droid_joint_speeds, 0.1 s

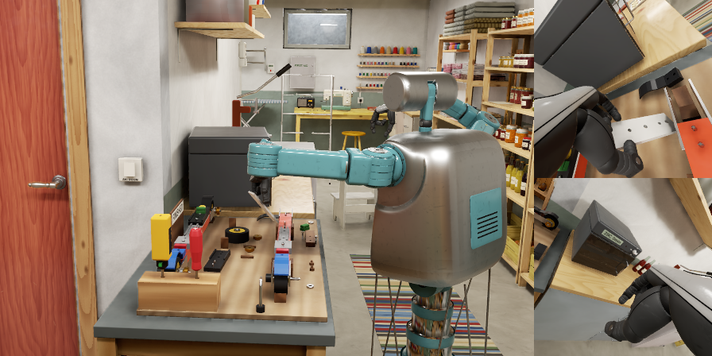R joints 122 76 -78 119 89 -77 31, 460 -308 1217, 17 5 -98, 95 26 18, 21, tips 15 22 125, 15 72 126, 6 44 74. L joints 103 52 -99 103 72 -56 40, 560 220 998, -4 0 -100, -95 31 4, 24, tips 18 -21 107, 16 -74 107, 7 -45 64. Torso joints 304. Base. Camera -854 1476 1495, 72 -66 -21, -67 -74 1

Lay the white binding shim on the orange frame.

[0.00, 0.00, 0.00, 0.00, 0.00, 0.00, 0.00, 0.78, 0.000, 0.000, 0.000, 0.000, 0.000, 0.000, 0.000, 0.000, 0.000, -0.08, 0.27, 0.07, 0.19, 0.36, 0.27, -0.91, 0.94, 0.000, 0.000, 0.000, 0.000, 0.000, 0.000, 0.000, 0.000, 0.000, 0.000, 0.000, 0.000, 0.00]
